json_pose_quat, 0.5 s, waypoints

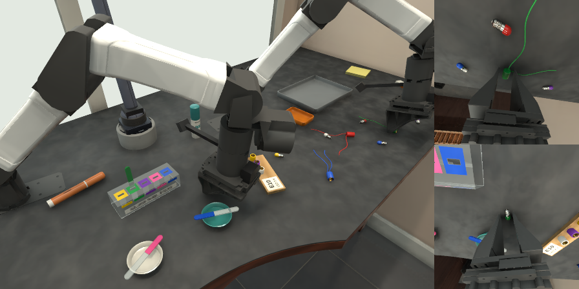R 268 63 13, -9 -4 -100, -39 92 0, 24. L 355 617 13, 26 2 -97, -12 99 -1, 28. Camera 623 -146 447, -66 43 -61, 54 84 0
{"right": {"position": [0.268, 0.063, 0.013], "rotation": [0.046, 0.198, -0.979, 0.010], "gripper": 0.024}, "left": {"position": [0.355, 0.617, 0.013], "rotation": [0.132, -0.061, 0.989, 0.002], "gripper": 0.028}}

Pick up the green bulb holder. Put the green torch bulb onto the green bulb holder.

{"right": {"rotation": [0.046, 0.198, -0.979, 0.009], "gripper": 0.000}, "left": {"position": [0.355, 0.619, 0.013], "rotation": [0.131, -0.061, 0.989, 0.008], "gripper": 0.003}}
